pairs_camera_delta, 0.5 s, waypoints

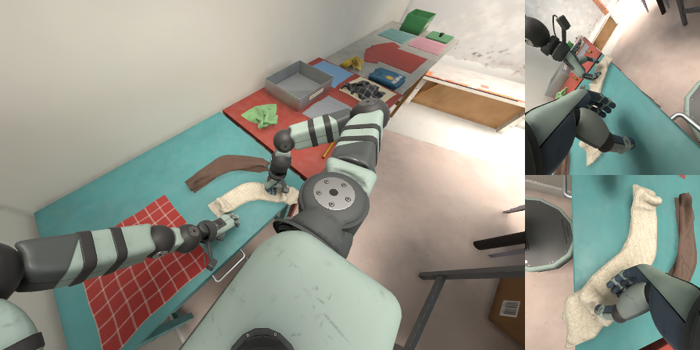R 71 71 735, 53 51 67, -83 18 52, 33, tips 13 16 105, 18 62 105, 3 62 105, -11 62 102. L -120 203 627, -2 53 85, -69 60 -39, 59, tips 13 -4 104, 17 -75 105, 3 -75 105, -10 -75 102. Base. Head -52 58. Camera 1491, 0 -53 -85

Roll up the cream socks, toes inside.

R: position x=+11 y=-2 z=-4 rotation rx=+1.4 ry=-8.1 rz=+5.1 grip=+17 thumb thumb_x=+0 thumb_y=-10 thumb_z=+0 index index_x=+0 index_y=+10 index_z=+0 middle middle_x=+0 middle_y=+10 middle_z=+0 ring ring_x=+0 ring_y=+11 ring_z=+0 | L: position x=+0 y=+0 z=+0 grip=+1 thumb thumb_x=+0 thumb_y=+0 thumb_z=+0 middle middle_x=+0 middle_y=+0 middle_z=+0 ring ring_x=+0 ring_y=+0 ring_z=+0 | base forward=+0 left=+0 turn_left=+0.0
